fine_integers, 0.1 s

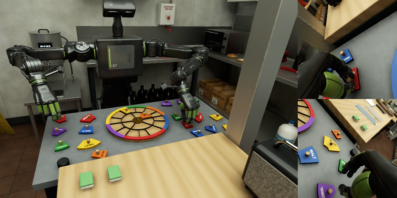R 441 -371 99, 4 3 -100, 94 35 5, 22, tips 15 28 124, 24 65 125, 6 65 125, -10 40 66, -21 39 60. L 543 220 26, 4 1 -100, -98 -17 -4, 4, tips 16 -35 124, 24 -55 125, 6 -53 125, -10 -41 64, -21 -39 57. Base. Camera 1225 -246 522, -84 32 -43, 34 94 3
44082,-37093,9860,17805,25689,757,2236,1507,2790,12399,2364,6528,12499,592,6524,12497,-987,4029,6605,-2138,3893,5965,54316,22043,2620,-23751,19995,-392,390,1568,-3525,12395,2383,-5516,12535,644,-5313,12506,-990,-4061,6362,-2087,-3887,5726,0,0,0

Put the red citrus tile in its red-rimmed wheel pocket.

44079,-37074,9871,17797,25681,756,2239,1517,2781,12400,2362,6533,12497,590,6555,12473,-991,4031,6610,-2095,3886,5893,54314,21880,4021,-23749,19991,-405,0,1626,-4299,12148,2263,-5051,12355,617,-4941,12336,-990,-4061,6061,-1988,-3887,5426,-3,-6,1
